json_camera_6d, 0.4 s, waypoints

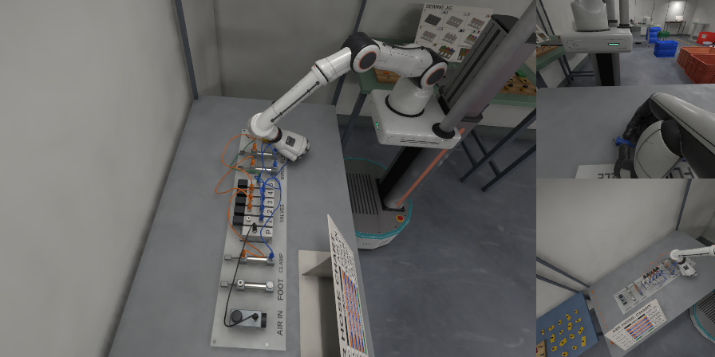R 122 -148 1243, 8 7 99, 93 37 -10, 0, tips 24 50 155, 26 79 156, 9 62 105, -14 57 94, -31 55 85. Base. Camera 903, 6 -59 -80
{"arm": {"position": [0.122, -0.148, 1.243], "rotation": [0.371, -0.928, 0.037, 0.925, 0.367, -0.098], "gripper": 0.000, "thumb": [0.024, 0.050, 0.155], "index": [0.026, 0.079, 0.156], "middle": [0.009, 0.062, 0.105], "ring": [-0.014, 0.057, 0.094], "little": [-0.031, 0.055, 0.085]}, "base": [0.000, 0.000, 0.000]}

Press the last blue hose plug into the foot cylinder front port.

{"arm": {"position": [0.124, -0.174, 1.208], "rotation": [0.383, -0.922, 0.052, 0.922, 0.378, -0.086], "gripper": 0.000, "thumb": [0.026, 0.063, 0.148], "index": [0.028, 0.066, 0.150], "middle": [0.009, 0.061, 0.097], "ring": [-0.014, 0.057, 0.087], "little": [-0.029, 0.057, 0.078]}, "base": [0.000, 0.000, 0.000]}
